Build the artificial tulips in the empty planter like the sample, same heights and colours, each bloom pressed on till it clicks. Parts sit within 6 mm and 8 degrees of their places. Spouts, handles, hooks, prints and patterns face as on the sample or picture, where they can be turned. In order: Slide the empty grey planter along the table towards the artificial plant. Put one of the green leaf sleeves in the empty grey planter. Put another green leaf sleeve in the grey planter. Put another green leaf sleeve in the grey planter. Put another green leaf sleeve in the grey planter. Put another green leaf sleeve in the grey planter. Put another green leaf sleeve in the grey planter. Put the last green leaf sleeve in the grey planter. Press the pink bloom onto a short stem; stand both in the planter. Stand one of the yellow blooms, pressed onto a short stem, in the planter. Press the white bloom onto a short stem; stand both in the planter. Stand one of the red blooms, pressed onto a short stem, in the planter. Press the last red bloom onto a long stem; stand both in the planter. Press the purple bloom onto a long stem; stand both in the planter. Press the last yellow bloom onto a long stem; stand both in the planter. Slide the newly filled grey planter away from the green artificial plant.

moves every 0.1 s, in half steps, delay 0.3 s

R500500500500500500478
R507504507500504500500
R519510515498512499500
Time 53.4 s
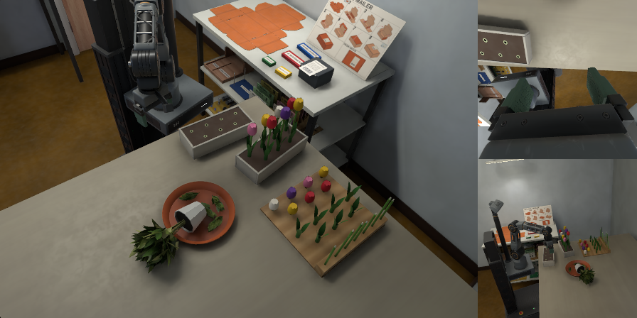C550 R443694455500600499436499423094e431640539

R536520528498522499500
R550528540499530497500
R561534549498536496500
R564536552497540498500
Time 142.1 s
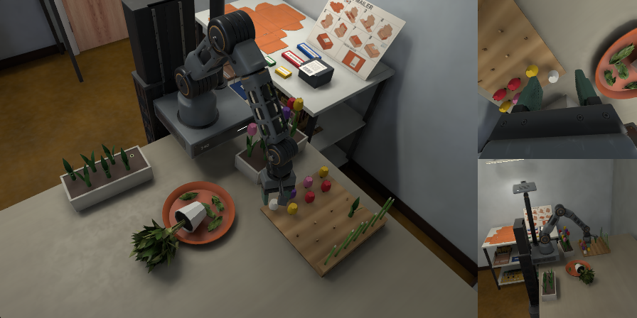C550 R544726398503599484403500477057e502617453

R616512503495480496500
R614512506495480496500
R613512510497480497500
R613512518497480497500
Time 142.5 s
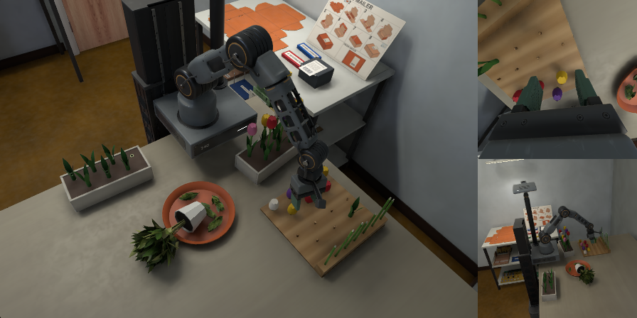C550 R566728396506598482406499465057e515626451

R613514526495480496500
R605514532495482496500
R598512537497482497500
R576510534497486497500
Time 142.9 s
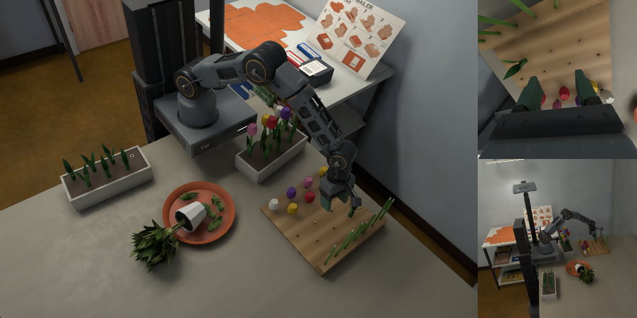C550 R590730399511598480412500452057e526637451

R552508529497490497500
R524504515498494499500
R509500505
hold
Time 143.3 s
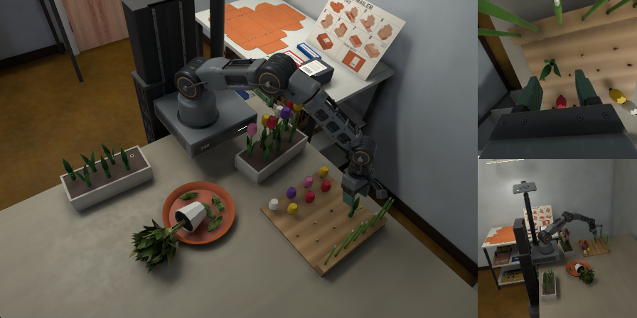C550 R611733407515597479419500441057e536648454

hold
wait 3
R501518498
R501538498
R501548498
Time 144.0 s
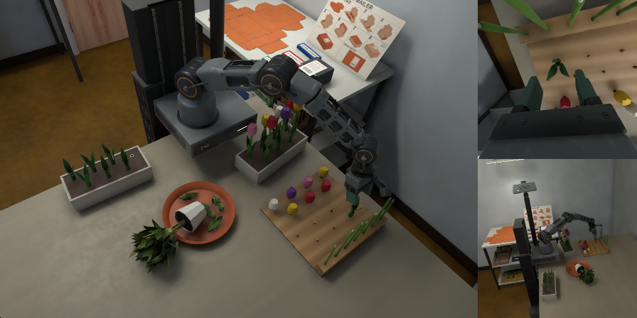C550 R613733408515597479420500439057e537650455

R501540498
R498524499
hold
hold
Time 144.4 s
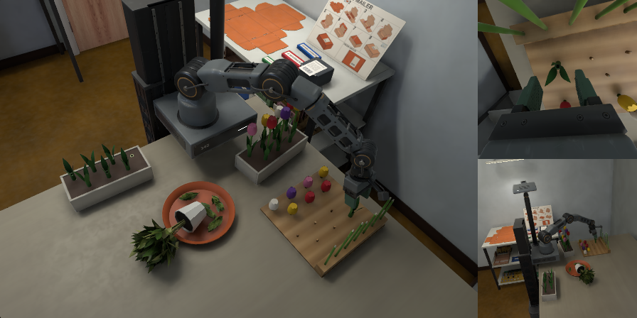C550 R613740408515597479421500439057e539654454

R500498500501500498486
hold
R500500500500500500500
hold
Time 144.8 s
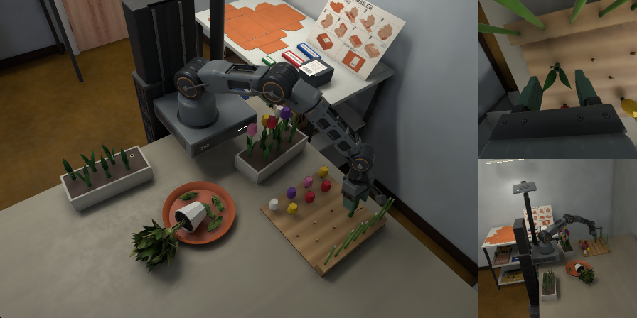C550 R613743407515597479420500439057e539656454

hold
hold
hold
hold
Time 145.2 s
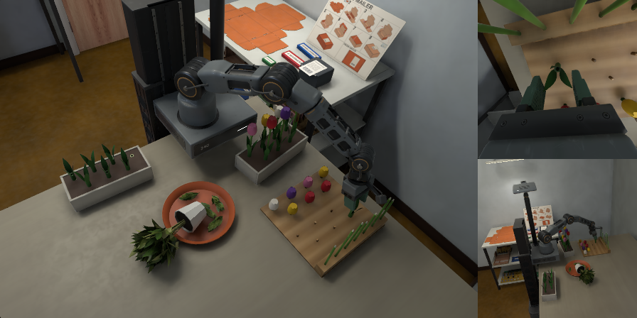C550 R613743407516597480420500439046e539656454

R500480500
R500456500
R496426499
R493410496500502500500
R488394492500504500500
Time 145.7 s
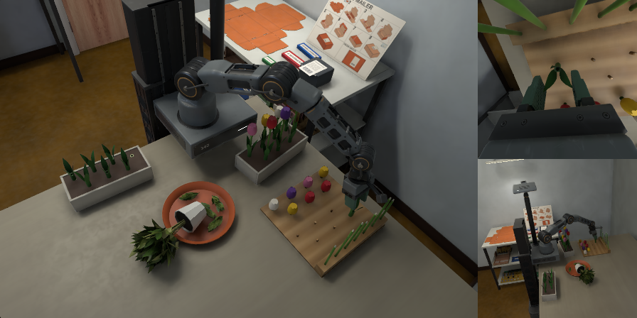C550 R613740407516597479420500439045e539655454

R479392490500504500500
R472392487500504500500
R465394486500506500500
R458396485
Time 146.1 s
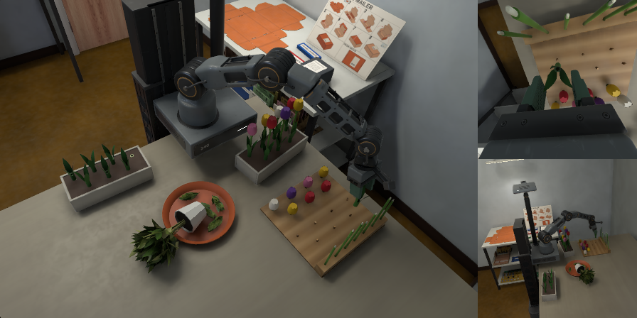C550 R612723407516597479420500441045e535645456

R451400487502504501500
R445402487502504501500
R441406489500504500500
R434408491499504502500
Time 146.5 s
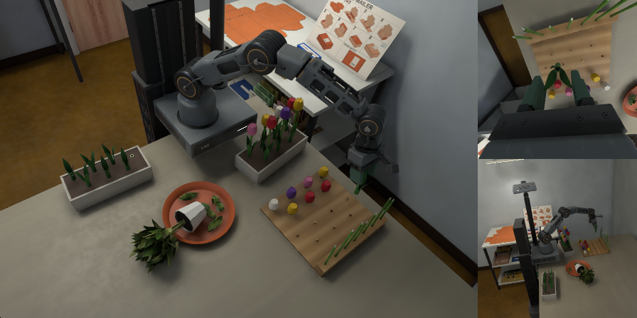C550 R605701404515596478418500443045e527633457

R430412493499506502500
R426414494
R425418496502504501500
R419422499502504501500
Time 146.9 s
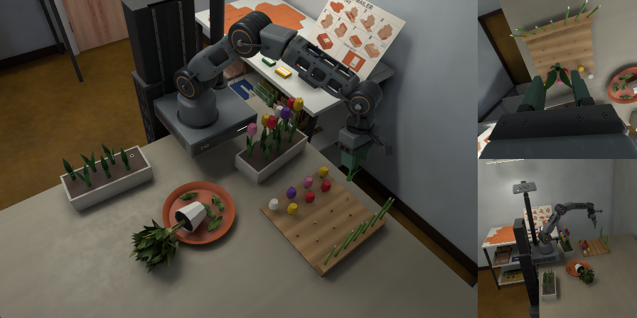C550 R590678402514596478416500446045e516621460

R416426502500506500500
R414428505
R414430508500504500500
R410434510502504501500
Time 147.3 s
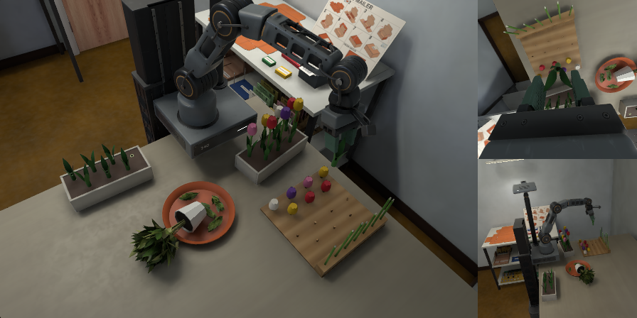C550 R574662401513597478414500449045e503613465

R407436513502506501500
R406440514
R405442516499504502500
R402446519499504502500
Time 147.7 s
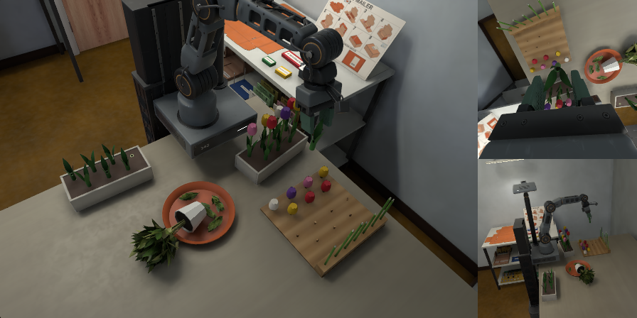C550 R555647403513597477413500451045e490606473

R401448523502506501500
R400452525502506501500
R400454525
R398458526500504500500
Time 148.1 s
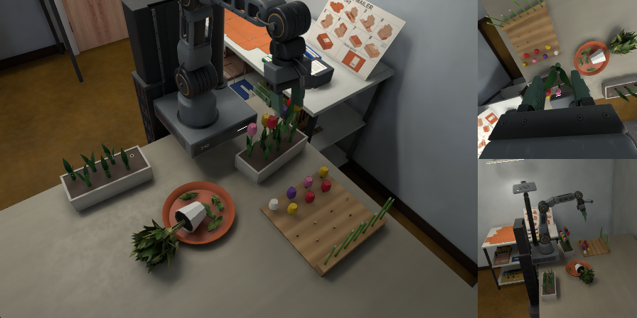C550 R535635407512596477411500454045e479603483

R397460528500506500500
R397466530
R398468533500504503500
R396472535500504503500
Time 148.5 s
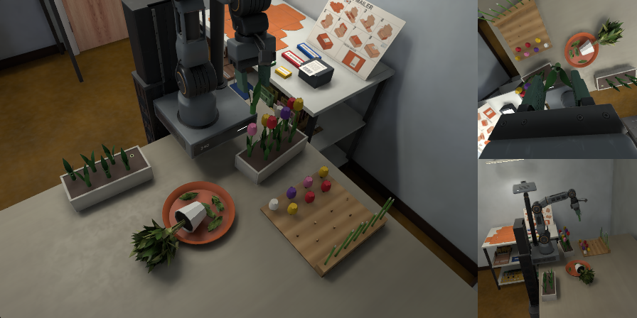C550 R513626413512596476410501457045e471603494

R395476536500506500500
R394482538
R395486539502504501500
R394490541500504503500
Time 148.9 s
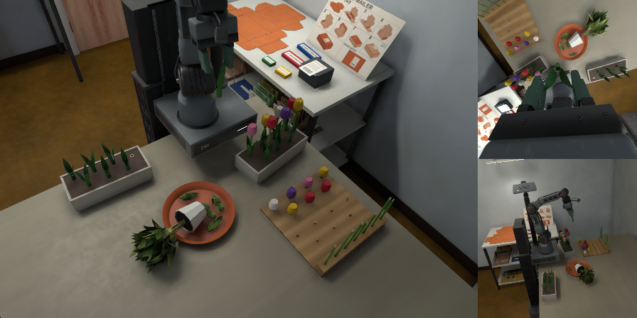C550 R492620420511597476408500460045e469605506

R394494541499506502500
R394502543499506502500
R394508543502504501500
R396516545502504501500
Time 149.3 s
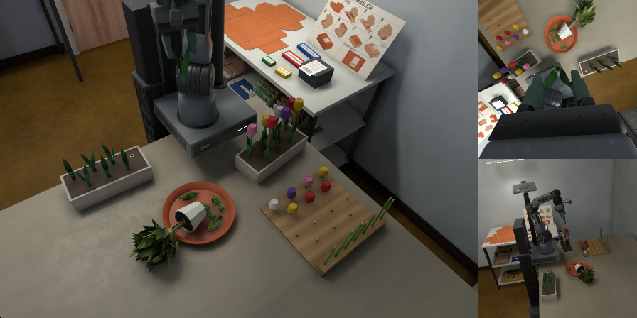C550 R470617429510596476407500463045e477607515

R396524545502506501500
R400534546500506503500
R403544546500504503500
R410554544500504503500
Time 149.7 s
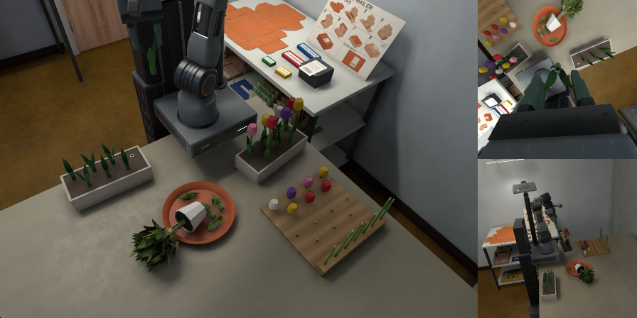C550 R449619439510596475406501466045e490608512

R415564540502506501500
R422578539502506501500
R430588535
R443596530502504501500
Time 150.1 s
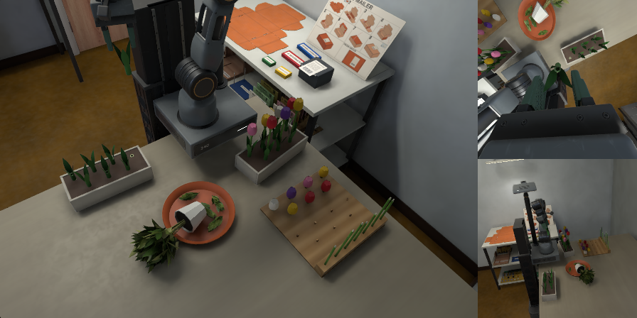C550 R430629448508596475405500469045e495607503

R454602523500506500500
R466608518500506500500
R474610515502506501500
R485602508
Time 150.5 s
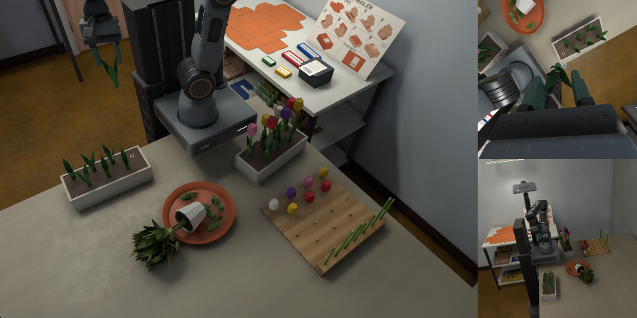C550 R417647455508597475404500472045e493606496

R492590503502504501500
R497576500
R500566500
R500560500
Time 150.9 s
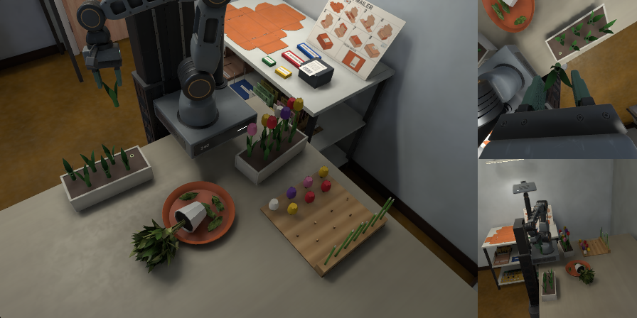C550 R413669458507597475403500475045e489604494

R500558500
R500560500
R500556500
R500534500
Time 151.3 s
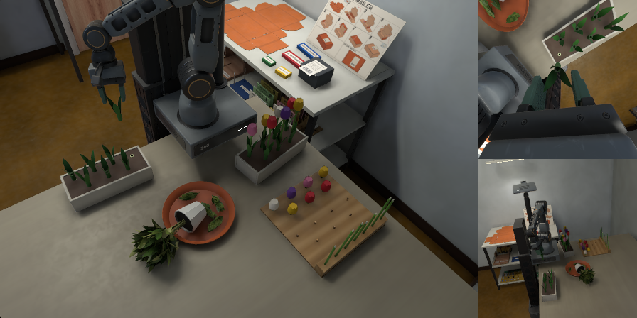C550 R412683458506597475403500476045e485604492

hold
hold
hold
R500524500
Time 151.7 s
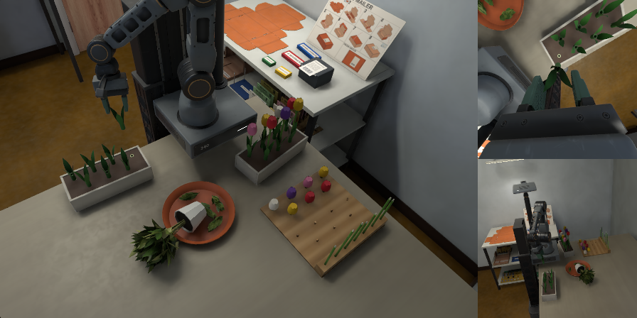C550 R412692458506597475403500476045e480603491

R500550500
R500562500
R500560500
R502558501
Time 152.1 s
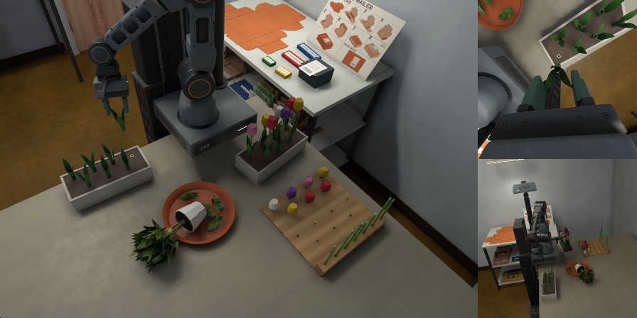C550 R412695458506597475403500476045e479603491

R499558502
R500560500
R500558500
R502552501
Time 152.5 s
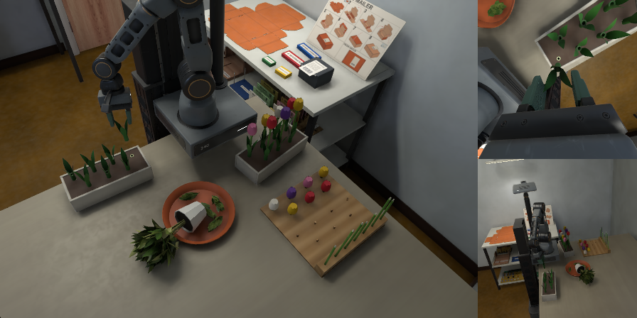C550 R412708458507597475403500476045e470603488

R502544501
R500526500
R500510500
hold
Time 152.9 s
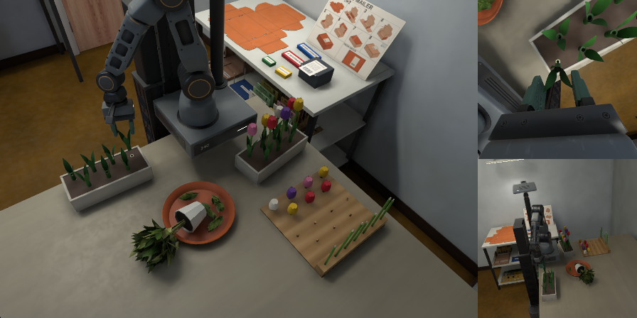C550 R412720458507597475403500476045e460604485

hold
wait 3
R501514498499500502500
R504528498500500503500
R503530500
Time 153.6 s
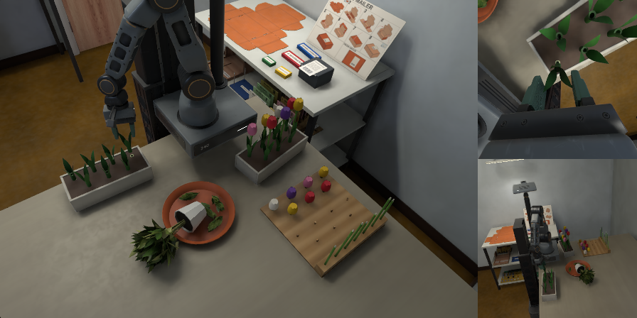C550 R412722458506597475403500476045e456605484

R502522501500500500509
hold
R500504500
hold
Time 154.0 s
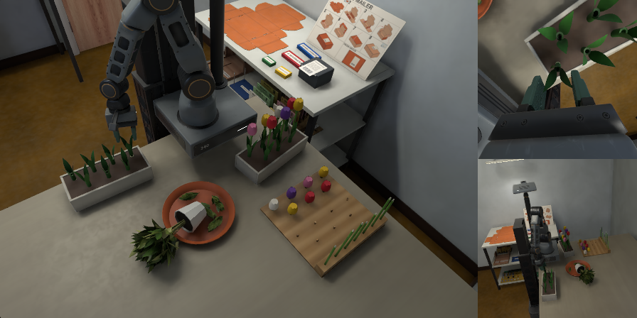C550 R413727458505597475403499476045e453606483

hold
hold
hold
hold
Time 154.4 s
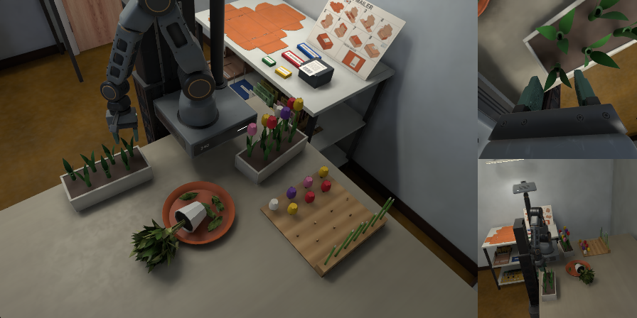C550 R413728458505597475403499476054e451607482

hold
hold
hold
hold
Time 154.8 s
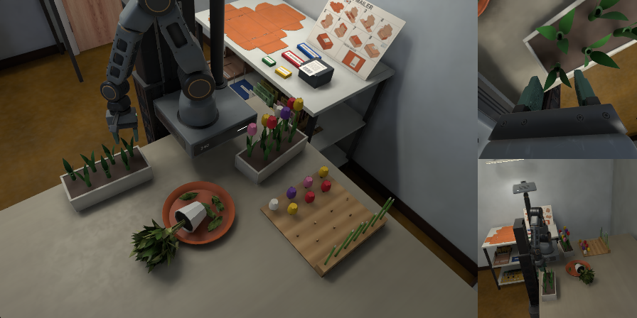C550 R413728458505597475403499476054e451607482

R500480500
R500458500
R500440500
R500434500
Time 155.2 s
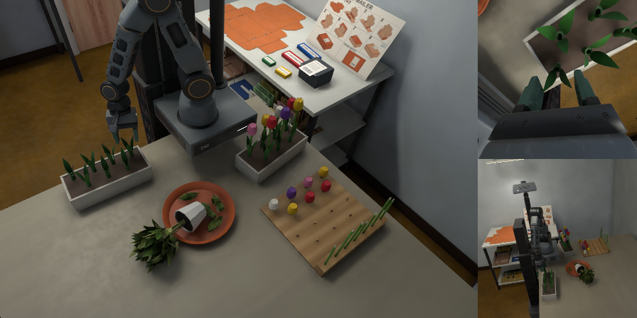C550 R413728458505597475403499476054e451607482

R500430500
R501430498
R500430500
R498430499
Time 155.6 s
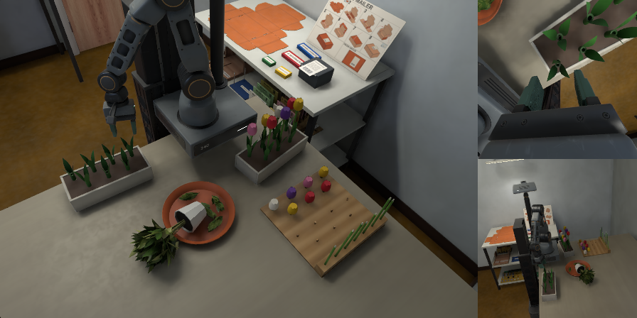C550 R413717458505597475403499476054e462604486

R498430499
R500430500
R500430500
R500430500
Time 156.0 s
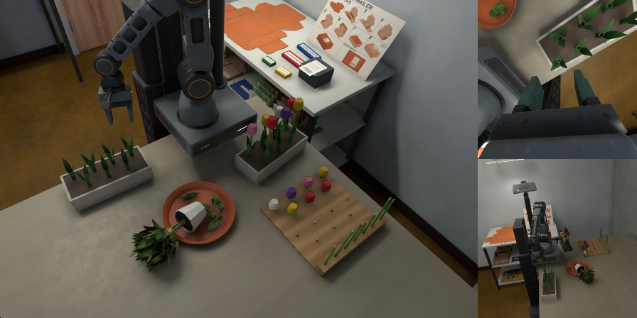C550 R413702458505597475403499476054e475603489

R500430497
R500430497500500500493
R500430500
R500428500
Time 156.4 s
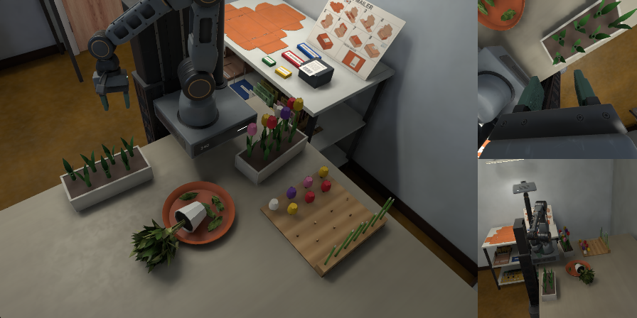C550 R413689458505597475403499476054e484604492

R501418498
R504406495
R509396492500502500500
R518390489
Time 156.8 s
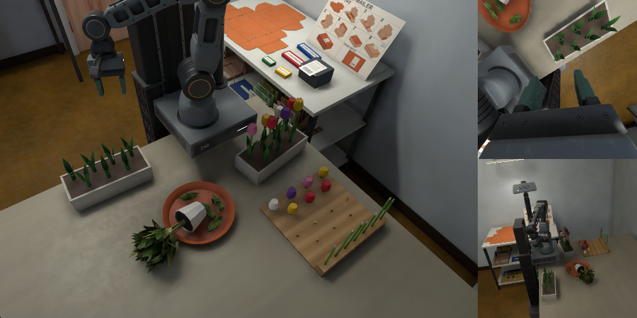C550 R413672458505597475403499476053e490605494

R528392482498502499500
R536396476498502499500
R547402469500504500500
R558408463
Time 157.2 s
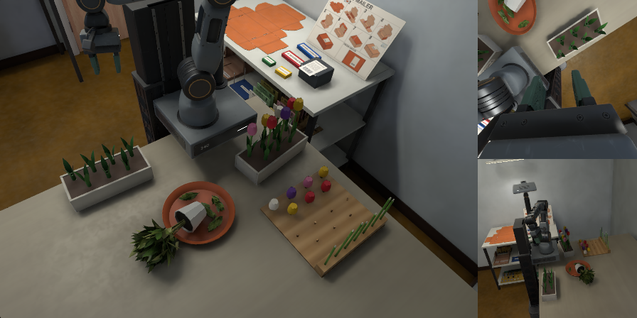C550 R415651457504597475403499477047e493605496

R572420459500502497500
R580432456500502497500
R589446452
R594458452498502499500
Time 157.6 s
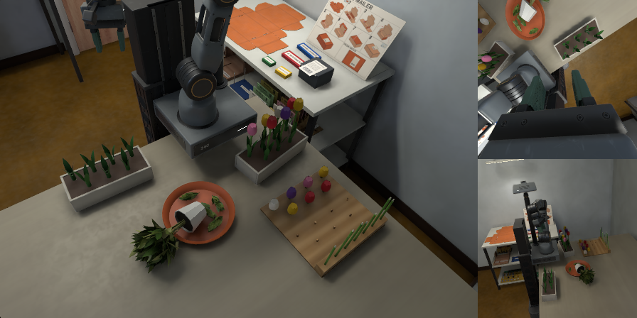C550 R423632452504597475402498480047e495606500

R601472453498504499500
R604482452
R607494452498502499500
R609504454500502497500
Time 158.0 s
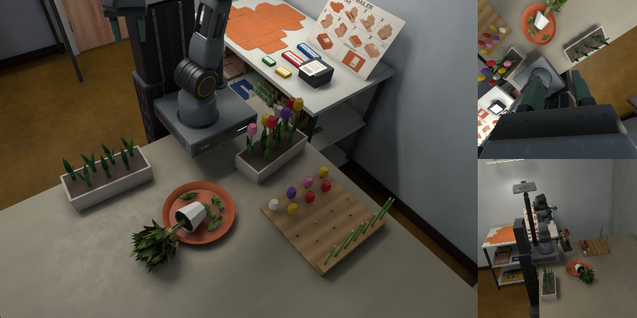C550 R443618441504597475402499481047e492608509

R610512458500502497500
R610518460500502500500
R609526465500504500500
R610532468
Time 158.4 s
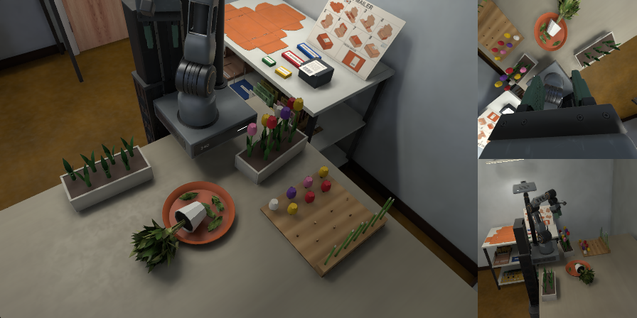C550 R465615432503597475401499484047e480608516

R610538470500502497500
R610542473500502497500
R607546476
R606550481498502499500
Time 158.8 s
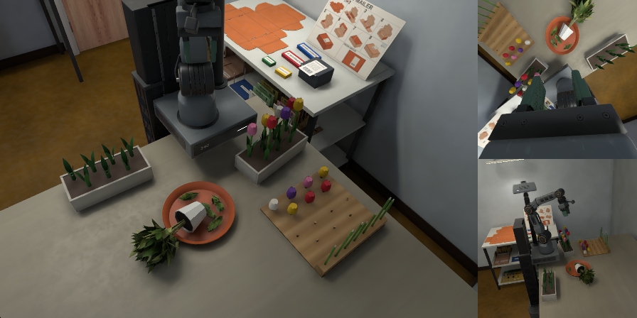C550 R487620424502597475401498486047e468606512

R607556486
R604560489501502498500
R603562494501504498500
R600566497
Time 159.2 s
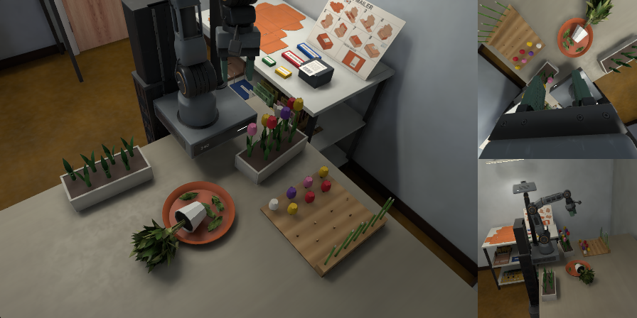C550 R509629420502597474401499488047e466604502

R598568503498502499500
R597570507
R594574510501502498500
R590576514501502498500
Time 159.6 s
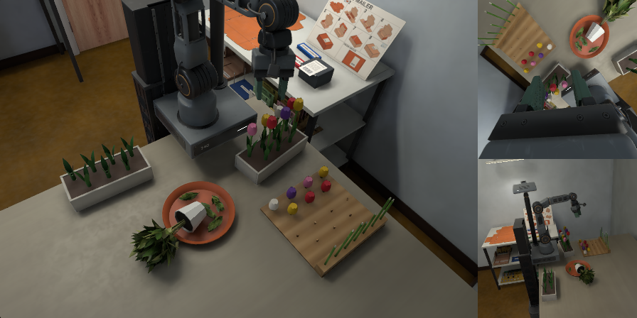C550 R530641418501597474400499490047e471603492

R588578520500502497500
R587580525498502499500
R583584529500504500500
R578586532
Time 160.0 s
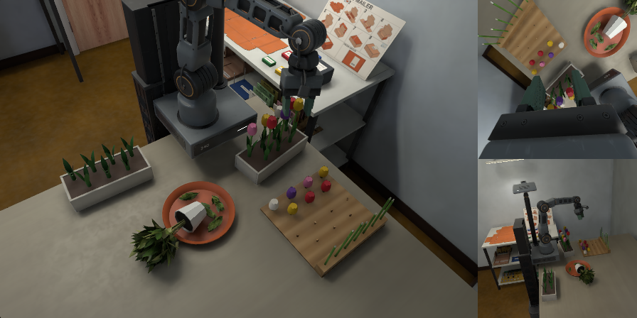C550 R550655420501597475400499492047e481603484

R571588537501502498500
R563590541500502497500
R551592539
R538588533500502500500
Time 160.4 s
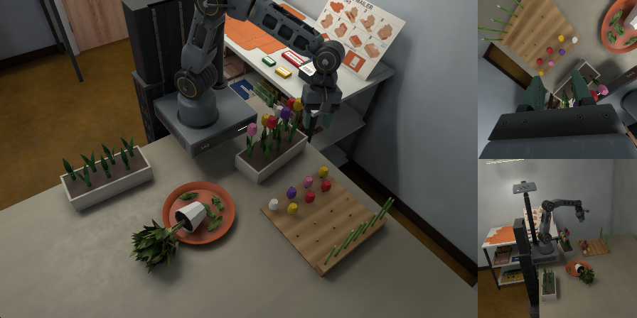C550 R567672426501597474400499495047e494606478

R518578518
R505568507
R499562502
R499558502
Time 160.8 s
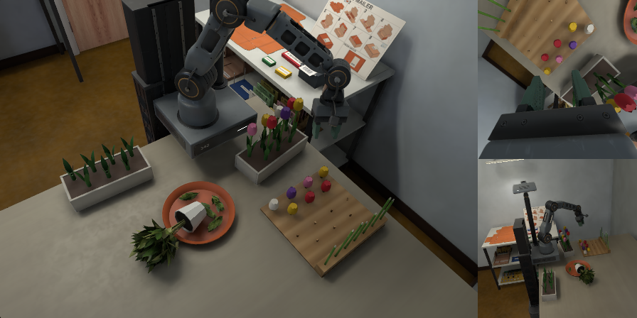C550 R578690433501597474400500496047e505610477

R500536500
hold
hold
hold
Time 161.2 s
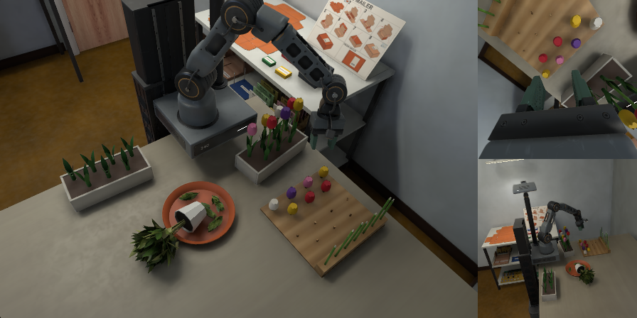C550 R578702434501597474400500497047e510613475

R500526500
R500550500
R500564500
R500560500
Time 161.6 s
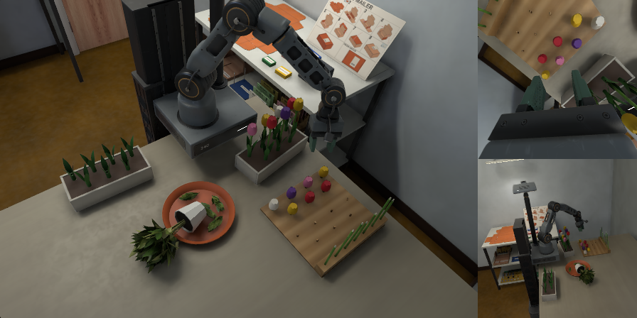C550 R578705434501597474400500496047e511613475

R497560500
R500562500
R501560498
R500560500
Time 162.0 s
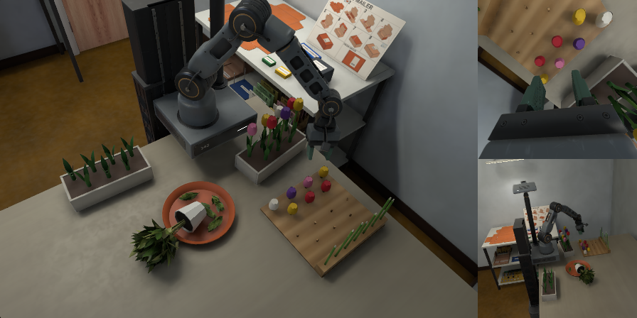C550 R579715434501597474400500496047e516617472

R500560500
R500560500
R500554500
R497546500
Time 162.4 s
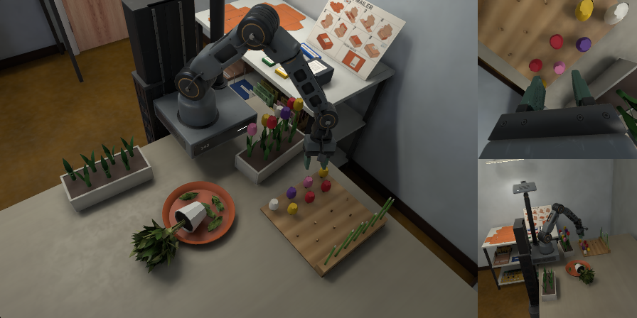C550 R579728434501597474400500496047e522622470

R500528500
R500510500
hold
hold
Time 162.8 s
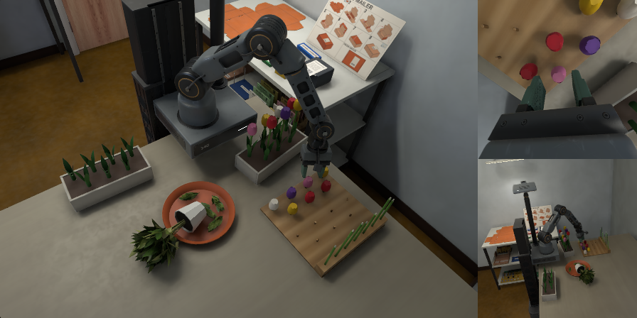C550 R578741434501597474400500496047e528628468

hold
hold
hold
R500518500
R502538501
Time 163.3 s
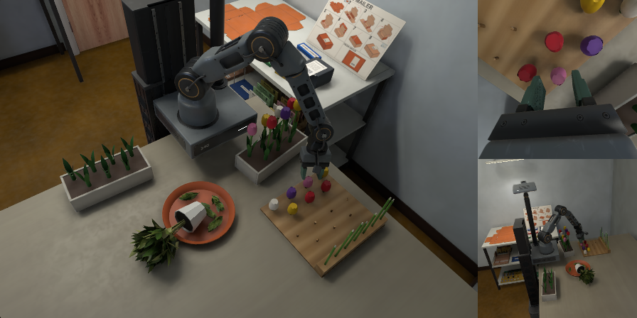C550 R578742434501597474400500496047e528629468

R502556501
R502560501
R499556502
R500544500
